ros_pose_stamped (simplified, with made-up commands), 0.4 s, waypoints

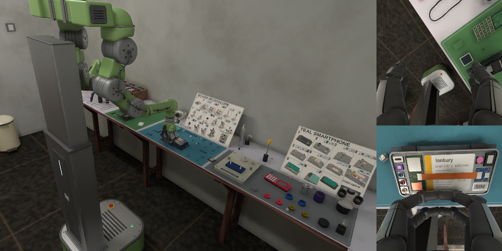R 431 -168 25, 0 1 -100, 0 -100 -1, 0, tips 19 -6 127, 18 5 127, -18 6 131, -18 -5 131. L 362 490 143, 0 0 -100, 81 -58 0, 126, tips 19 73 147, 18 -74 147, -18 -74 147, -18 74 147. Base. Camera -522 -1075 807, 70 56 -45, 65 -76 7
right_pose: {position: {x: 0.4307, y: -0.1684, z: 0.0253}, orientation: {x: -1.000, y: -0.002, z: -0.002, w: 0.003}}
right_gripper: {position: 0.0000}
right_thumb: {thumb_x: 0.0186, thumb_y: -0.0059, thumb_z: 0.1269}
right_index: {index_x: 0.0184, index_y: 0.0050, index_z: 0.1268}
right_middle: {middle_x: -0.0184, middle_y: 0.0057, middle_z: 0.1310}
right_ring: {ring_x: -0.0184, ring_y: -0.0054, ring_z: 0.1312}
left_pose: {position: {x: 0.3620, y: 0.4902, z: 0.1429}, orientation: {x: -0.890, y: -0.456, z: 0.001, w: 0.000}}
left_gripper: {position: 0.1261}
left_thumb: {thumb_x: 0.0188, thumb_y: 0.0731, thumb_z: 0.1468}
left_index: {index_x: 0.0184, index_y: -0.0742, index_z: 0.1469}
left_middle: {middle_x: -0.0184, middle_y: -0.0739, middle_z: 0.1466}
left_ring: {ring_x: -0.0184, ring_y: 0.0739, ring_z: 0.1467}
base: {forward: 0.0000, left: 0.0000, turn_left: 0.000}

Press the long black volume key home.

right_pose: {position: {x: 0.4287, y: -0.1711, z: 0.0495}, orientation: {x: -1.000, y: 0.009, z: 0.011, w: 0.001}}
right_gripper: {position: 0.0058}
right_thumb: {thumb_x: 0.0186, thumb_y: -0.0147, thumb_z: 0.1300}
right_index: {index_x: 0.0184, index_y: 0.0134, index_z: 0.1299}
right_middle: {middle_x: -0.0184, middle_y: 0.0132, middle_z: 0.1292}
right_ring: {ring_x: -0.0184, ring_y: -0.0130, ring_z: 0.1294}
left_pose: {position: {x: 0.3647, y: 0.4896, z: 0.1423}, orientation: {x: -0.890, y: -0.456, z: 0.002, w: 0.001}}
left_thumb: {thumb_x: 0.0188, thumb_y: 0.0736, thumb_z: 0.1466}
left_index: {index_x: 0.0184, index_y: -0.0741, index_z: 0.1472}
left_middle: {middle_x: -0.0184, middle_y: -0.0730, middle_z: 0.1462}
left_ring: {ring_x: -0.0184, ring_y: 0.0730, ring_z: 0.1464}
base: {forward: 0.0000, left: 0.0001, turn_left: 0.000}
